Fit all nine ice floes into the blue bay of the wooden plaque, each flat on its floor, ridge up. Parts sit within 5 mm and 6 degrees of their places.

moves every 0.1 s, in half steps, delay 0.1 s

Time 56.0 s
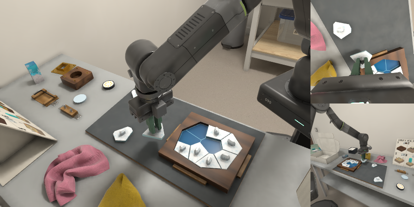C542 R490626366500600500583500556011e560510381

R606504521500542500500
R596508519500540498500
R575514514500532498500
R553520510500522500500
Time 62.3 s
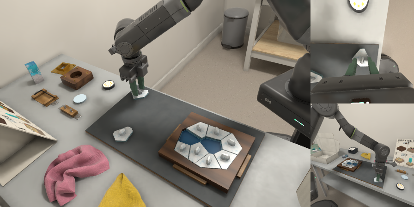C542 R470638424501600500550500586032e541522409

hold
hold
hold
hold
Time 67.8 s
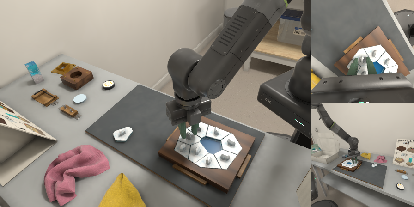C542 R511633365500600500595500531025e569504380

R451482511500530500500
R423492518500546500500
R400498521500558500500
R388500523500566502500
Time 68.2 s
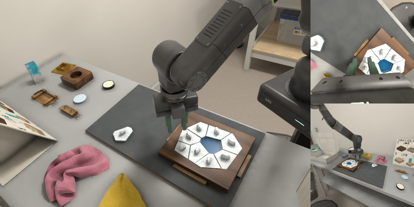C542 R502629366500600500599499515032e565506381

R385498525500570502500
R387498525500568500500
R394502522500564500500
R415508518502552502500
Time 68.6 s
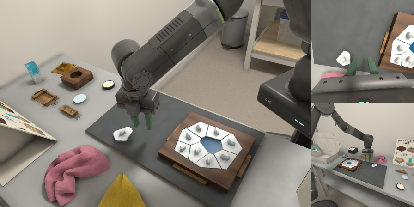C542 R478629371501600500594499465032e550518383

R438512513502536502500
R466512506500520502500
R487510504500510502500
R498504502
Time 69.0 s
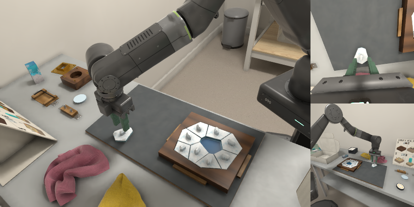C542 R460631375501600500576500435032e540528384

R502502500
hold
hold
hold
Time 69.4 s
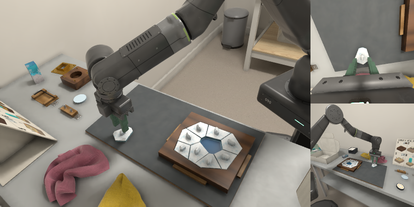C542 R459633375500600500575500433032e540528384

hold
R502506500500502500500
R502516500500504500500
R500522500500504500500
R500522498500504500500
R502518498
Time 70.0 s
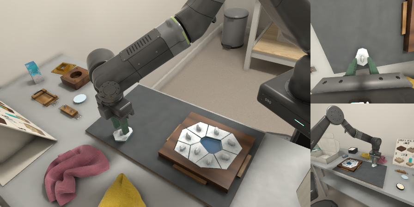C542 R459636375500600500573500432032e539530383

R504512501500500500468
hold
hold
hold
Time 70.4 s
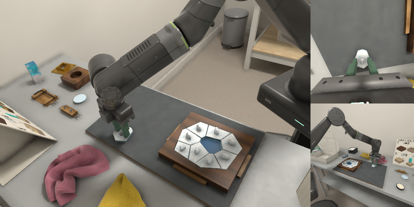C542 R459639375500600500573500431030e538531383

hold
hold
R502496500
R502486500
R502474498
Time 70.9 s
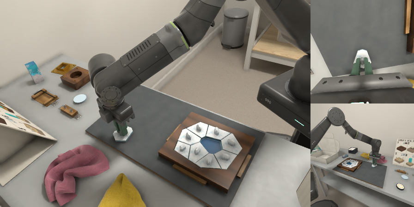C542 R459639375500600500573500431011e538531383

R504456499500498500500
R513444496500494500500
R532450492500478500500
R558470485500460500500
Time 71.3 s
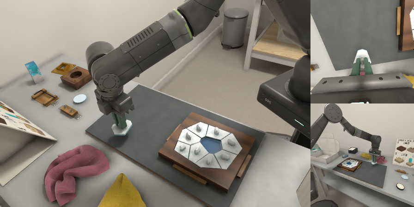C542 R461629375500600500575500434011e541527384

R586486476500442500500
R608494470500428500500
R618496470500420500500
R620498468500416498500
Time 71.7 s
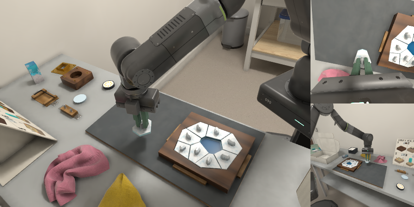C542 R481627369500600500597500476011e553515382

R622498469500416498500
R620500468500416500500
R618500470500418500500
R614504471500422498500
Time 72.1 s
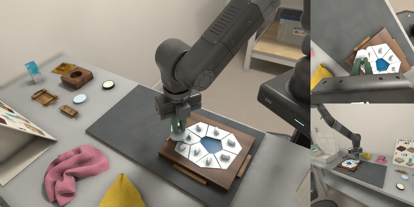C542 R504627363499600500595501532011e569504381

R594512475500436498500
R569520483500452498500
R540522492498472498500
R519518496498488500500
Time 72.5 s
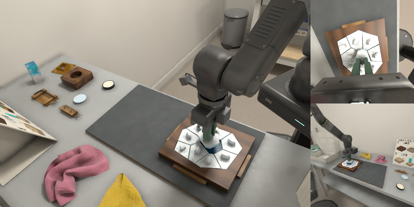C542 R525630357500600501567500574011e580500378

R506512499
R502506500
R500500502500500500500
hold
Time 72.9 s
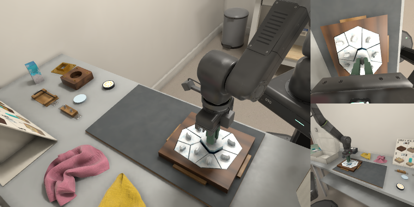C542 R526632357500600500564500576011e579500377

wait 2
R500500500
R500504500
R502508500
R502510500
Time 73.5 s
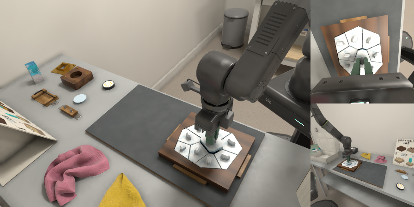C542 R526633357500600500564500576011e579500377

R502510500
R502510500
R502508502
R502504502500500500514
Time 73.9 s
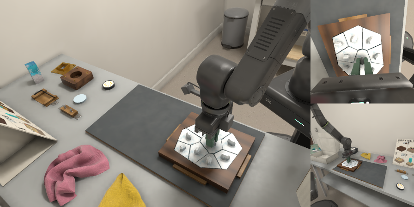C542 R526636357500600500564500576011e577502376

hold
hold
hold
hold
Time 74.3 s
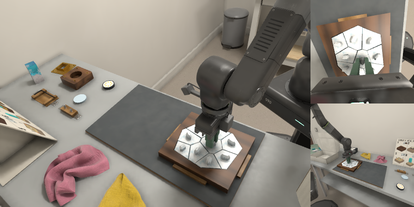C542 R526636357500600500564500576024e577502375

hold
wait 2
R502490500
R502476500
R502456500
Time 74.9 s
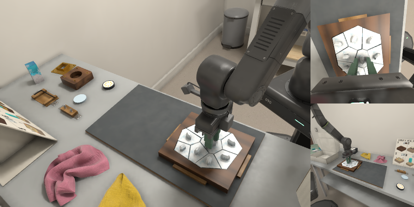C542 R526635357500600500564500576025e577502376

R502440502500500500540
R502428502500500500540
R502422500500500500540
R500420500500500500540
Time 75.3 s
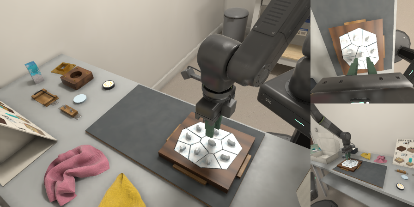C542 R526621357500600500564500576025e585497381

R502426502500500500540
R500440502500500500532
R502454500
R500472500
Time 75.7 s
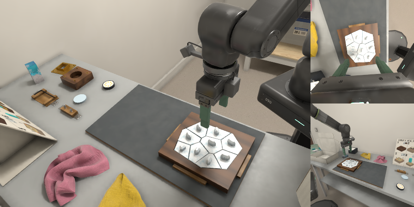C542 R526606357500600500564500576080e593492388

R502486500
R502494500
hold
hold
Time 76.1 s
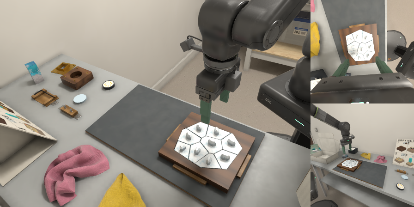C542 R526603357500600500564500576080e595491389

hold
hold
hold
hold
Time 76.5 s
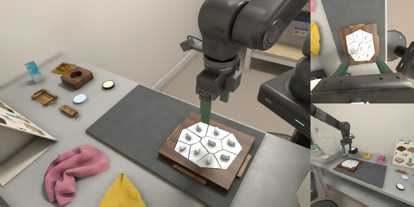C542 R526604357500600500564500576080e595491389

hold
hold
hold
hold
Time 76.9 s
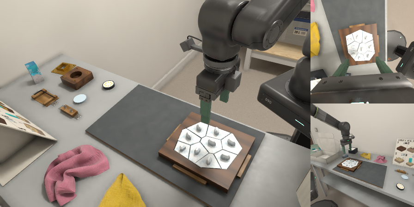C542 R526604357500600500564500576080e595491389

done
